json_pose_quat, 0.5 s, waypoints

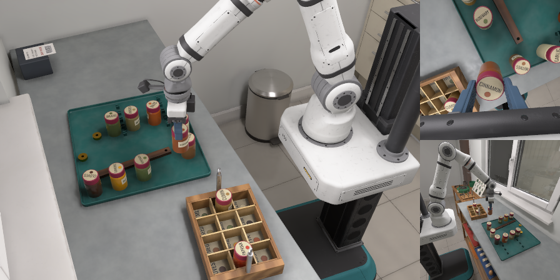R 505 -57 208, 0 -1 -100, -34 -94 1, 44. Base. Camera 714 812 1071, -23 -66 -71, -95 32 0
{"arm": {"position": [0.505, -0.057, 0.208], "rotation": [0.003, 0.985, -0.173, 0.002], "gripper": 0.044}, "base": [0.000, 0.000, 0.000]}

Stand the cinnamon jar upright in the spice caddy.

{"arm": {"position": [0.458, 0.138, 0.197], "rotation": [0.002, 0.999, 0.039, -0.002], "gripper": 0.036}}
